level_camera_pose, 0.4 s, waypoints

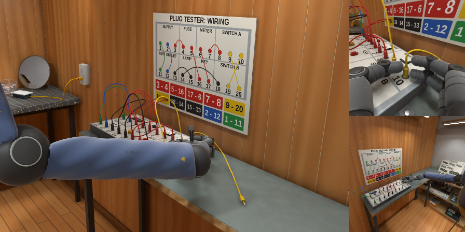R 66 476 1210, 2 15 99, 100 -1 -2, 13, tips 0 -18 159, 15 17 160, -15 17 160. Base. Camera 546, 0 30 95, 100 -1 0
R516619553502515599600499498013t500500500i500500500m500500500 B500500500

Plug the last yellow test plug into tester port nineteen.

R516618552502515599600499498013t500499500m500501500
